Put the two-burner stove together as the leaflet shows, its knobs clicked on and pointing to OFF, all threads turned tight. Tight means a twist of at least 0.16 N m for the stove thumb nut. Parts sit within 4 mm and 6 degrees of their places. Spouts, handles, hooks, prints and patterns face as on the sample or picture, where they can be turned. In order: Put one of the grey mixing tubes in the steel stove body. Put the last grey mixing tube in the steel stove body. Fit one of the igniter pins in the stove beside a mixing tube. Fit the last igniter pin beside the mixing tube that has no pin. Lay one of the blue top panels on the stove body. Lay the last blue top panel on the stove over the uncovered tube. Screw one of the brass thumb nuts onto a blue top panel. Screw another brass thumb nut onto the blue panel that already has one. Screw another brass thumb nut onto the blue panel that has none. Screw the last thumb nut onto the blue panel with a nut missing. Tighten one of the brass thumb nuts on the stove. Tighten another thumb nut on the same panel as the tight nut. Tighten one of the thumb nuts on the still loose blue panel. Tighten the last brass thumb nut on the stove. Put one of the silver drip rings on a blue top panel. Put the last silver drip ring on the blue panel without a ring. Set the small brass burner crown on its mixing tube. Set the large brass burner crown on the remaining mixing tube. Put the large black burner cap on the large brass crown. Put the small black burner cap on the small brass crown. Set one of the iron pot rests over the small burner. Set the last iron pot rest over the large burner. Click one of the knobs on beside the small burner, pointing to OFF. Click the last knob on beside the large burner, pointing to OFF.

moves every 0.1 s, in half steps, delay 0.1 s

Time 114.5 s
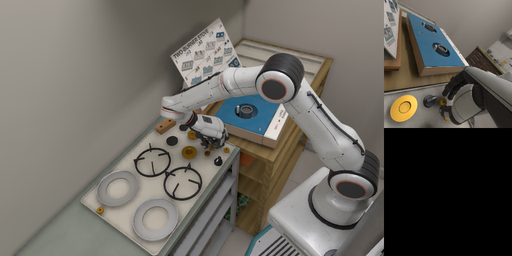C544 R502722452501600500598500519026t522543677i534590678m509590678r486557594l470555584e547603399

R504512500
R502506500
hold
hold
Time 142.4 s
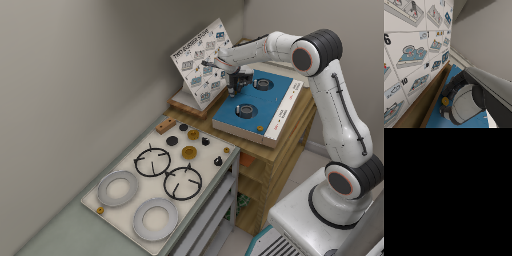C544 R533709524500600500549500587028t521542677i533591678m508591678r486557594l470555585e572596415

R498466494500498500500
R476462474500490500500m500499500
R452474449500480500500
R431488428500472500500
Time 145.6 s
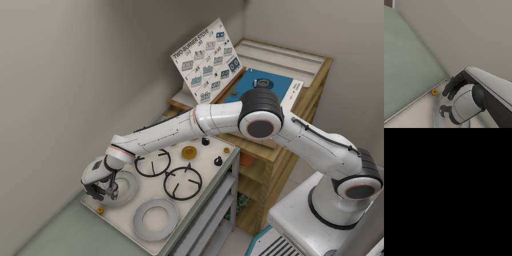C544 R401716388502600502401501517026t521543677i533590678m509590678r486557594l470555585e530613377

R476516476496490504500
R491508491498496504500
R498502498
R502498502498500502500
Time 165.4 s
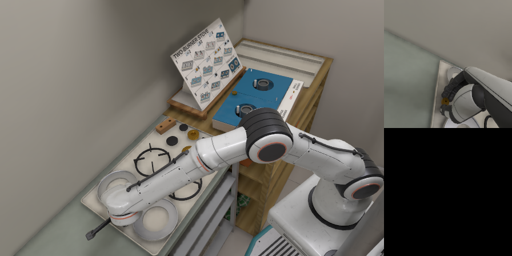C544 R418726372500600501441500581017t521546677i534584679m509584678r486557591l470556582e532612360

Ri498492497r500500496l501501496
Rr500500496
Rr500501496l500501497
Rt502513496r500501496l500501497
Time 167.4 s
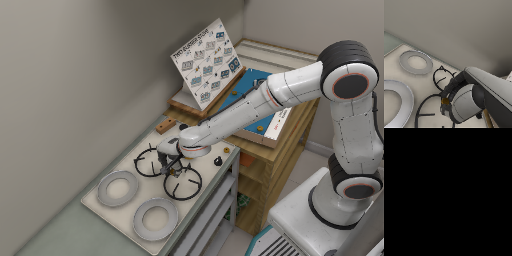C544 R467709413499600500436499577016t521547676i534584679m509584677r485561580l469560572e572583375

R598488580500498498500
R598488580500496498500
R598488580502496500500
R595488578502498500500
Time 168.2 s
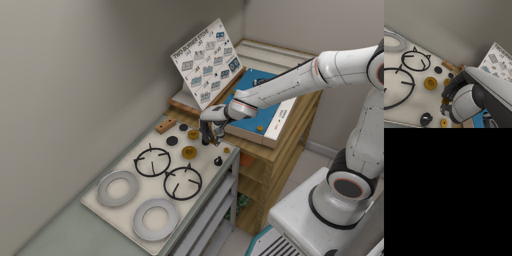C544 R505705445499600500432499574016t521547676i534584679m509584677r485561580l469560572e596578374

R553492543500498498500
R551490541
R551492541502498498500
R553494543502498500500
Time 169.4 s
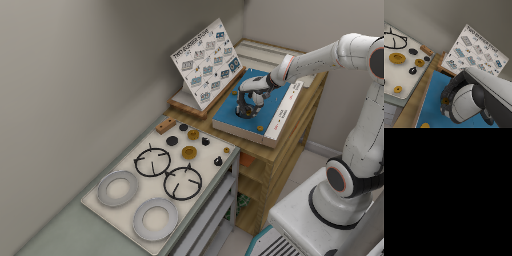C544 R547700480499600500429499570016t521547676i534584679m509584677r485561580l469560572e599578377

R598490580502496498500
R597492578502496498500
R593494576502496498500
R583498567
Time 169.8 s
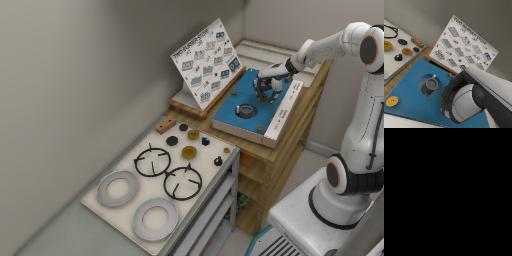C544 R568699498499600500426499568016t521547676i534584679m509584677r485561580l469560572e600580389

R570502555500498498500
R547510537
R528512522502500498500
R511508507
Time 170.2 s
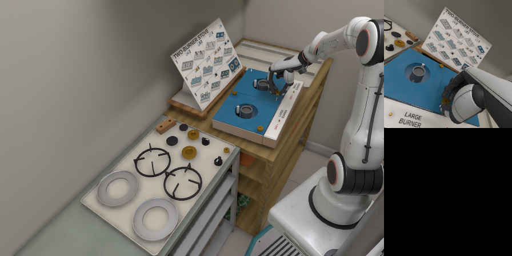C544 R582700509499600499425500566016t521547676i534584679m509584677r485561580l469560572e603583401

R502500500502500498500
hold
hold
hold
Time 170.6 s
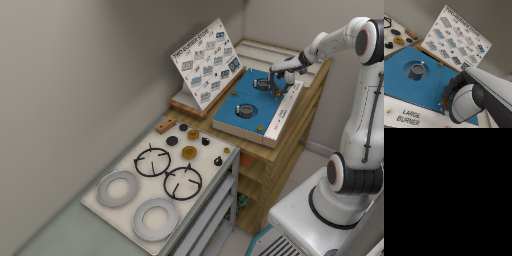C544 R582701509500600500425500566016t521547676i534584679m509584677r485561580l469560572e603584402

hold
hold
R498498498
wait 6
R500508498498500502500
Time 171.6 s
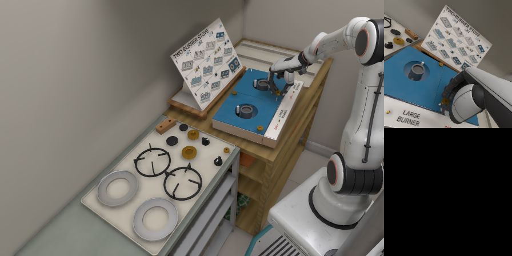C544 R582701509500600500425500566016t521547676i534584679m509584677r485561580l469560572e603584402

R500518500496500504500
R500522500496500504500
R500520500498500502500
R500516500498500502500
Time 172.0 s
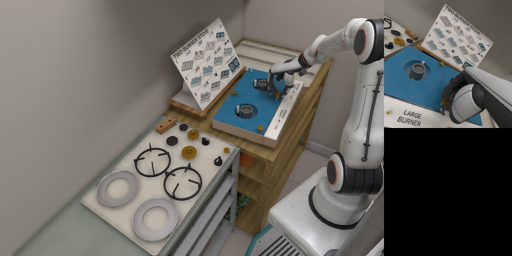C544 R582704509498600498425500566016t521547676i534584679m509584677r485561580l469560572e604585405

R500510500
R500504498
hold
hold
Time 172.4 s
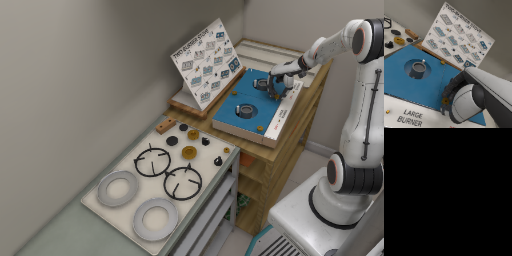C544 R582707510497600497425500566016t521547676i534584679m509584677r485561580l469560572e604586407

Rt500513497i499491497
hold
R500502498
R500506498
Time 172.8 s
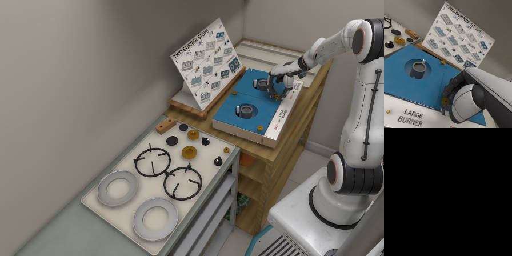C544 R582707509497600497425500566016t521547677i534584678m509584677r485561580l469560572e604586407

R500506498
R500504498500504500500
R498502496500524500500
R498502496500544500500
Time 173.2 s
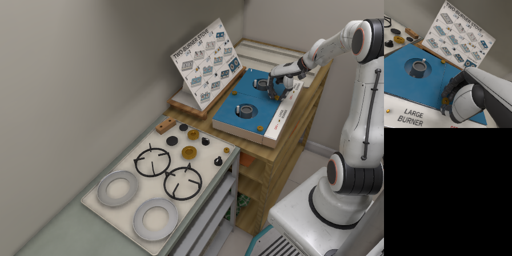C544 R582708509497600497425500566016t520547677i535583678m509584677r485561580l469560572e604586408

R500502496500552500500t503514496
R500502496500550500500
R498500496502532498500
hold
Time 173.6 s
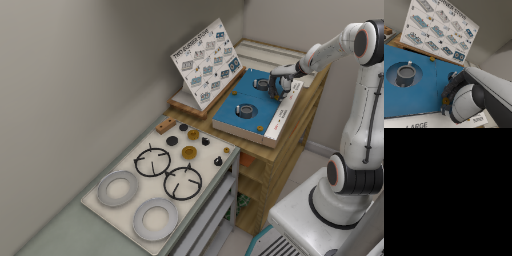C544 R582709509496600498450500587016t520547677i535583678m509584677r485561580l469560572e602583400

R498502498500502500500
hold
R500502498500500500500t502510497i498494498m500497499
R500502496502500496500t501503499i499498499m500499499
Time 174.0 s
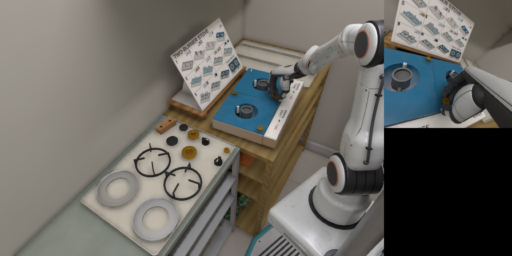C544 R582708509496600499459500591016t520547677i535583678m509584677r485561580l469560572e601583399

R498502496503500492500t500499500i500501500m500501500
R490500501t500499500i500501500m500501500
R480500503t500498500i500501500m500502500
R469500510t501499500i500503500m500503500
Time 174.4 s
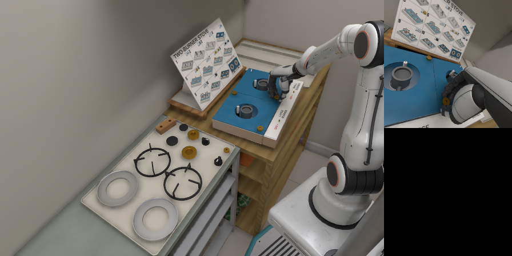C544 R581708510500600500459500591019t520544677i535584678m509585677r485561580l469560572e601582398

R461500519t502498500i500506500m500505500r500499502l500499502
R468500534t502501499r500500505l500500504
R483500545t502504499r500499506l500498505
R509498545t500507499i499501500r501495506l502497508
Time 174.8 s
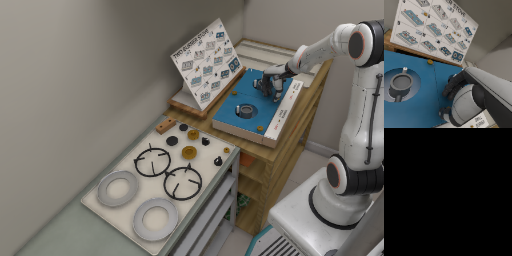C544 R574709513500600500459500591033t522536678i535590678m509590677r485560582l468559574e599584402

R534498536t498506499r501496506
R549498513t495503499r500499507l501498504
R547498487t495499500l500500503
R534498466t496496501r500500503l500500502
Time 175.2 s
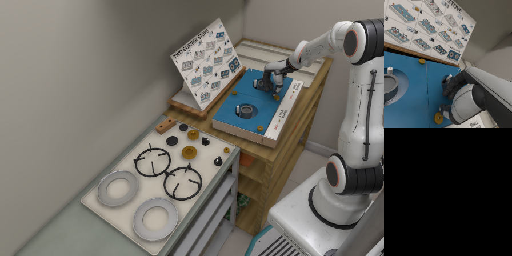C544 R579709521500600500459500591023t524547676i534591678m509590677r486556591l470556582e600586407

R515498453t498494501r500500501
R491500455500500498500t500493501
R473500462t503492502
R459500481t505495501
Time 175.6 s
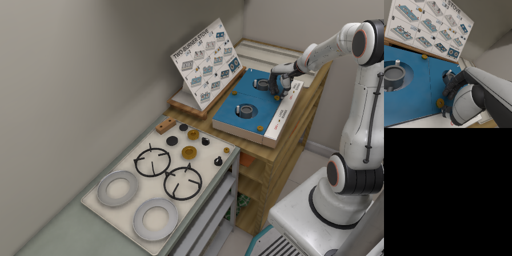C544 R583709513500600501459499591026t516543676i534591678m509590677r486557593l469556584e601583401

R456500503t505498501
R464500525t505501500
R477500540t504504500
R501498544t502506499
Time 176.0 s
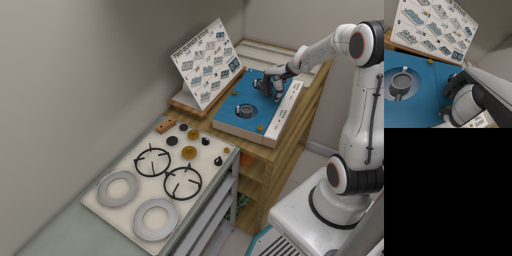C544 R575709513501600500459500591035t521535678i534591678m509590677r486557593l469556584e599584401

R527498540t499508499
R545498519t496505499
R552496497t493501500
R540498471t494497500
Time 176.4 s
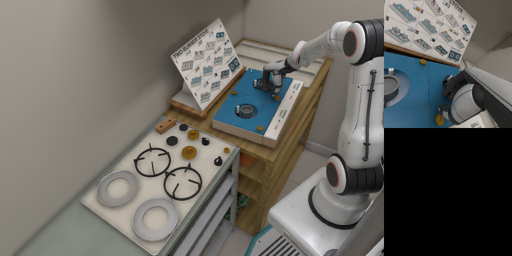C544 R578709521501600500459501591024t526546676i534591678m509590677r486557594l469556584e599586407

R523500456t495493501
R501500452t498492501
R481500457t501492502
R462500472t504493502
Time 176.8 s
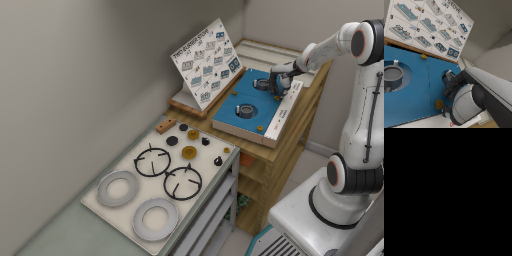C544 R584709514501600501459500591025t516544675i534591678m509590677r486557593l469556584e601584402

R455500493t506496501
R459502515t507501500
R472502532t506504500
R495500542t504506500
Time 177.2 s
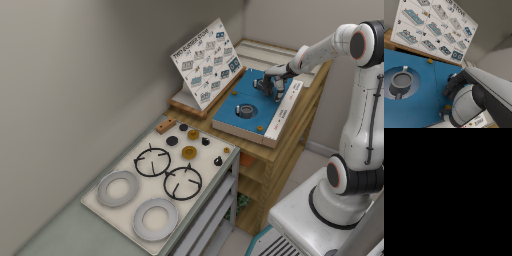C544 R575709512501600500459500591035t520534677i534591678m509590677r486557594l469556584e599583401

R517498543t501508499
R538498528t497508499
R551498509t492505499
R545498481t492500499
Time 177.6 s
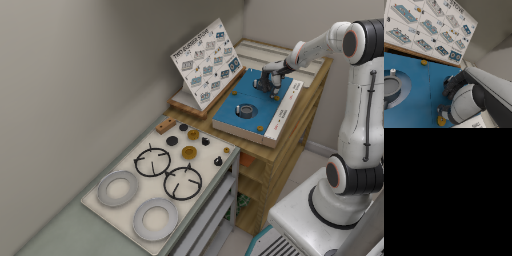C544 R577709520501600499459501591026t528544677i534591678m509590677r486557594l469556584e599586407

R533498460t494496500
R523498452t497494501
R511500455t500492502
R494500464t500493502
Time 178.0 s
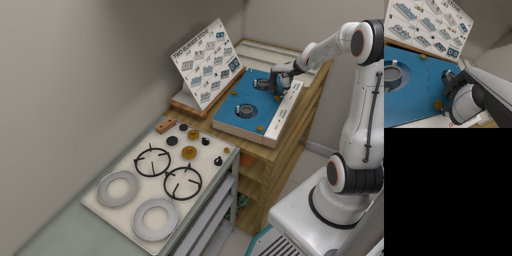C544 R585709515500600500459500591023t519546675i534591678m509590677r486557593l469556584e601584402

R478498475t502498501
R481500487t502501500
R492498497
R500500498
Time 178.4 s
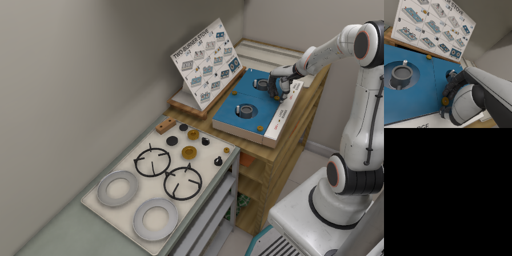C544 R582709509501600501459500591029t521541677i534591678m509590677r486557594l469556584e601582398

hold
hold
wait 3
R500482500t500501500
R496468496
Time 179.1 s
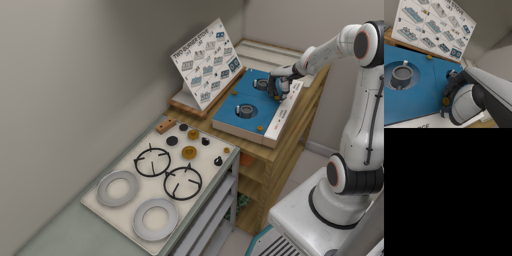C544 R582709509501600500459500591028t521542677i534591678m509590677r486557594l469556584e601582398

R479464479500506500500
R461472461500514500500
R455484453500516500500
R457494457500514500500
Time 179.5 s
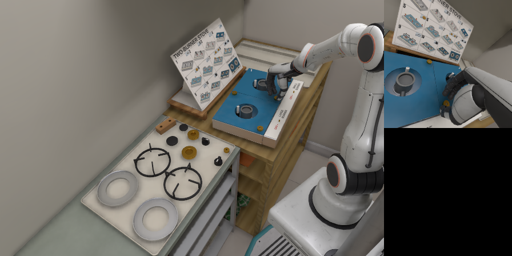C544 R579703507500600500462500592027t521543677i534591678m509590677r486557594l469556584e600580390

R461500463500512500500
R462500465498512500500
R464500466498512500500
R468502466500512500500
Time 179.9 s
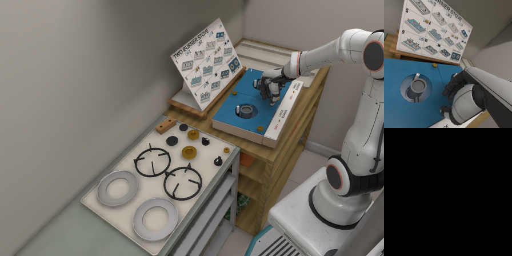C544 R570702498501600501472499596027t521543677i534591678m509590677r486557594l469556584e598579382

R468502468500512502500
R466502466498512502500
R464502464498512500500
R459504459498514500500
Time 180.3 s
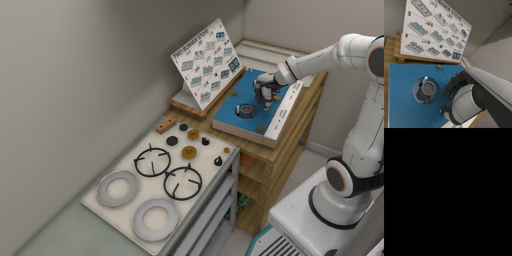C544 R561702489500600501482499598027t521543677i534591678m509590677r486557594l469556584e599578377

R455504457500516500500
R451506453500516500500
R444506448500518500500
R431508434498524500500
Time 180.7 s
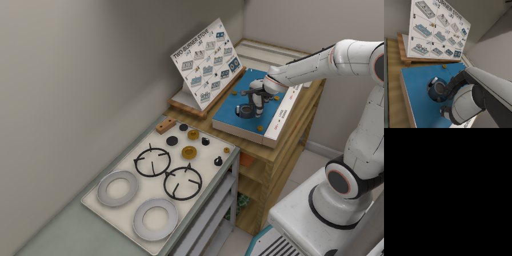C544 R551703480500600501493499600027t521543677i534591678m509590677r486557594l469556584e599578374

R419508423498528502500
R416512419498528502500
R421520421496528500500
R421530423496526500500
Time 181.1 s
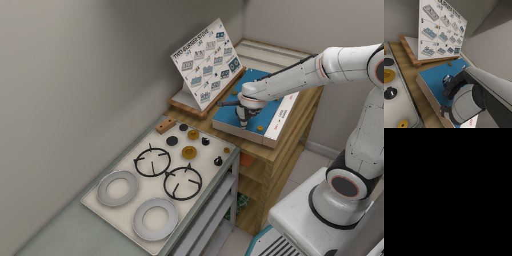C544 R537705466500600502510498599027t521543677i534591678m509590677r486557594l469556584e596578374

R429538433496522500500
R448548449496518500500
R468550466496512502500
R485542483496506502500
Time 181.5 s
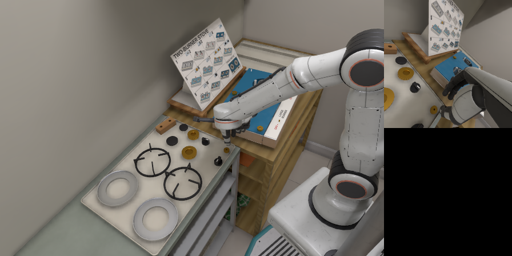C544 R519713450501600502530498595027t521543677i534591678m509590677r486557594l469556584e582580380

R496528494
R500514498
hold
R504498500498500500500
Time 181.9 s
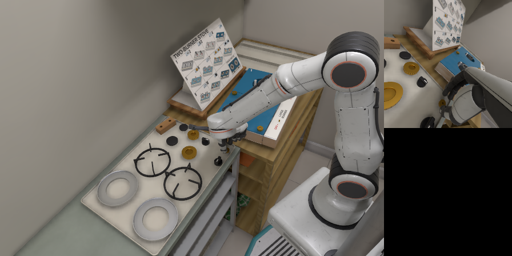C544 R517719447500600501533499594027t521543677i534591678m509590677r486557594l469556584e577582382

hold
hold
hold
hold
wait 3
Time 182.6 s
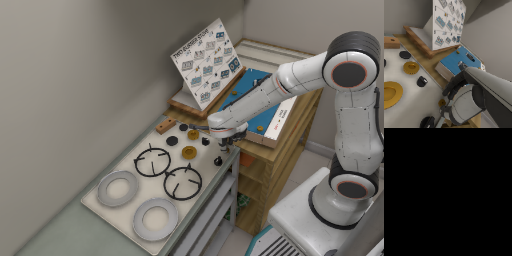C544 R517719447500600500533500594027t521543677i534591678m509590677r486557594l469556584e577582382

R504500502
hold
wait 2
R502506500
R502516500
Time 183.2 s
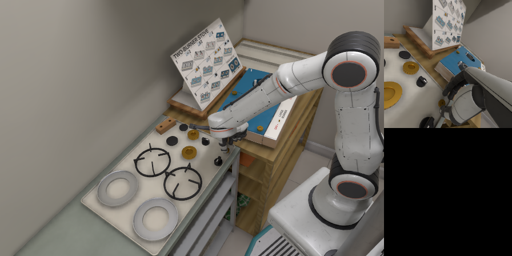C544 R517719448500600500533500594027t521543677i534591678m509590677r486557594l469556584e577582382

R502520500
R502518500
R504516502
R504514500
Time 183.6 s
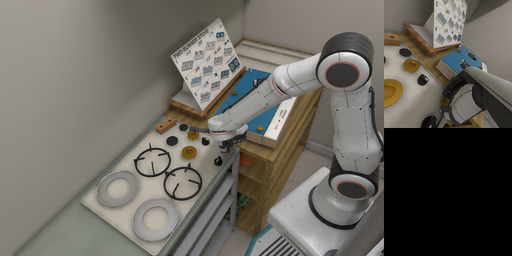C544 R517723448500600500533500594027t521543677i534591678m509590677r486557594l469556584e574583383

R502508500
hold
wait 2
Rt500505500i500494500m500496501
R502500500
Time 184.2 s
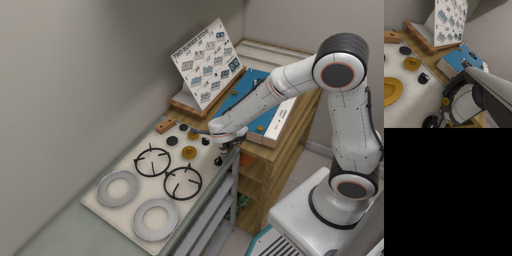C544 R518726448500600500533500594027t521543677i534591678m509590677r486557594l469556584e573584384

Rt500505500i500494500m500495500
Rt501500500i500499500m500494500
Rm500494499
Rt501506499i499496499m500498499
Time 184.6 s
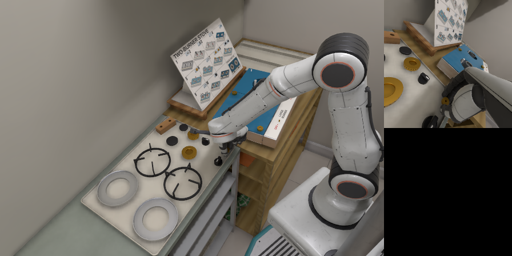C544 R517726448500600500533500594019t521546677i534586679m509586678r486557594l469556584e573584384

Rt500512497i499494498m500499498r500501496l501500497
Rt500516496i499492498m500497498r500500496l501501496
Rm499495498r500500496
R502500500r500500496l501501496
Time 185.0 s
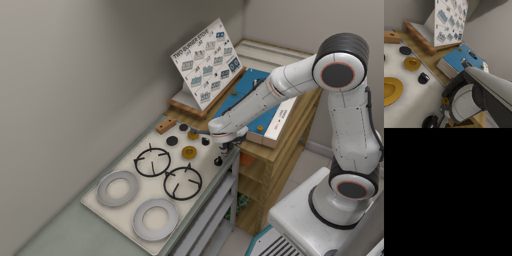C544 R518726448500600500533500594017t521547677i534585678m509585678r486557590l470556582e573584384

Rt502513496r500500496
Rr500501496l500501497
Ri498492497r500501496l500501497
hold
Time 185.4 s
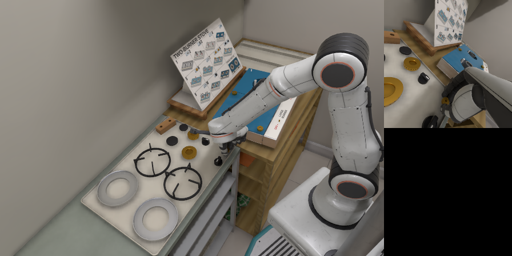C544 R518726448500600500533500594016t521548677i534585679m508585678r486557586l470557578e573584384

Rr499501496l500501497
R502492500
R502476500
R502452506r500502498l500501498
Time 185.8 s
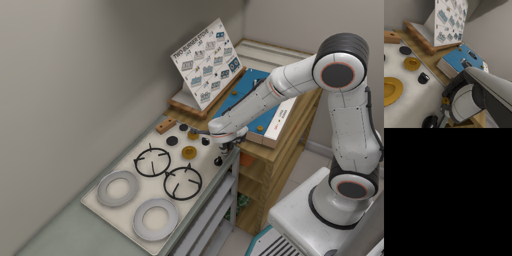C544 R518725448500600500533500594016t521548677i534585678m508584678r486559581l469559574e573583384

R507430514500498500500
R514420535500494500500
R524424565500490500500
R532438590500486500500
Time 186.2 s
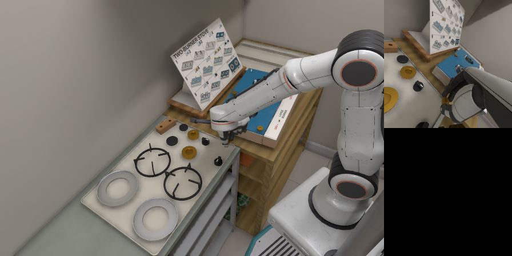C544 R518714450500600500532500595016t521548677i534585678m508584678r486560579l469560572e583580380

R539458604500484500500
R541474609502484500500
R542486613502484500500
R542492615502484500500t500513497r499501500
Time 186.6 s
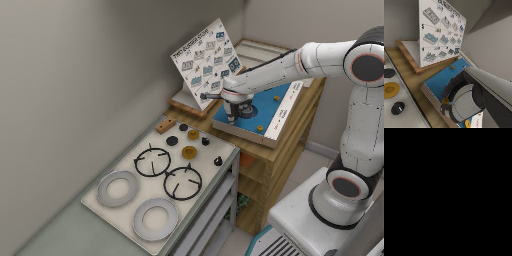C544 R527702473500600499520501598016t521548677i534585678m508584678r486560579l469560572e588580382

R542494615504482502500
R542494613504482502500
R542492611504484500500
R542492615504484500500
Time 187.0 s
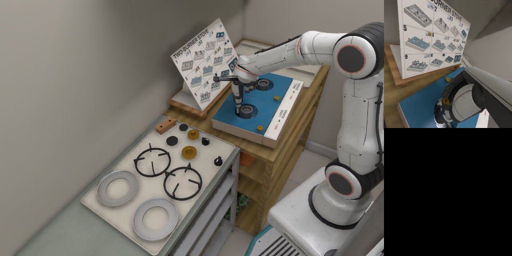C544 R535700498500600498506502600016t520547677i534585678m508584678r485561579l469560572e587582392

R542494615504482502500
R542494615504482502500
R542492613504484500500
R542492613504484500500
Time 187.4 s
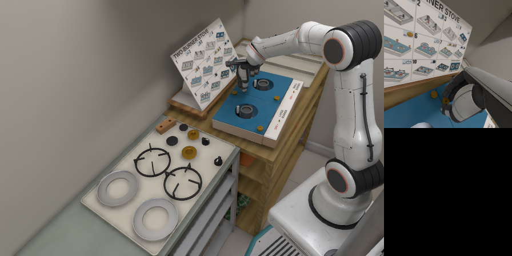C544 R543699521500600499494501600016t520547677i534585678m508584678r485561579l469560572e586587406

R542494613504484502500
R542496613504484502500
R540498612504484502500
R535500604504484502500
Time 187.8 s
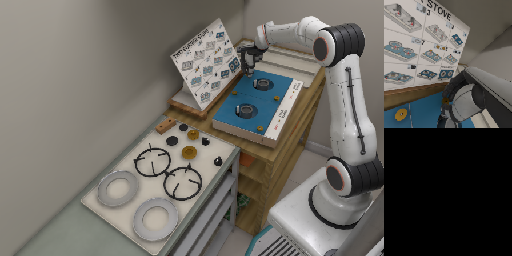C544 R553698549501600499480501598016t520547677i534585678m508584678r485561579l469560572e588597424

R532504590502486502500
R522510565502490502500
R513514543504494502500
R503514522
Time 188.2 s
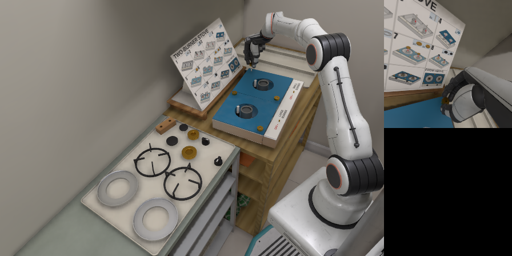C544 R561699569501600499469501595016t520547677i534585678m508584678r485561579l469560572e590612439

hold
R498502498502500500500
hold
hold
